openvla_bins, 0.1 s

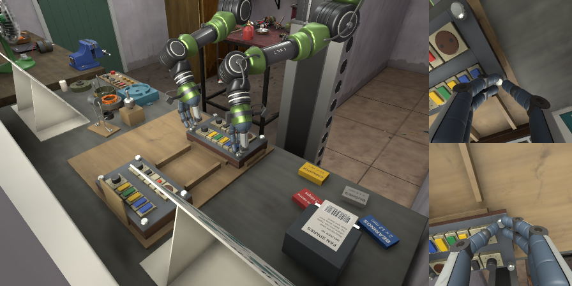R -80 -67 915, 2 81 59, -64 -44 63, 4, tips 0 -11 145, 12 10 147, -12 10 147. L 75 19 790, 3 81 59, 24 57 -79, 4, tips 0 11 146, 12 -10 147, -12 -10 147. Base. Camera 558, -3 -81 -59

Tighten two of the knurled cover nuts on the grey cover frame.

128 128 128 128 118 121 8 128 128 128 128 128 128 128 128 128 128 128 128 128 119 121 8 128 128 128 128 128 128 128 128 128 128 128 128
